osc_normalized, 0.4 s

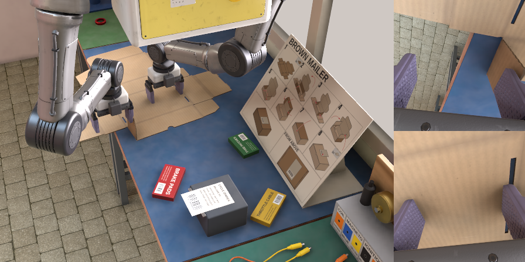R 391 -47 875, 0 0 -100, 14 -99 0, 94. L 244 161 930, 0 3 -100, 13 -99 -3, 94. Base. Camera -942 333 1916, 71 -26 -66, -35 -94 0

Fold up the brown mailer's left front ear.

[0.000, 0.000, 0.000, 0.000, 0.000, 0.000, -1.00, 0.037, -0.275, -0.215, 0.000, 0.000, 0.000, -0.99, 0.000, 0.000, 0.000]
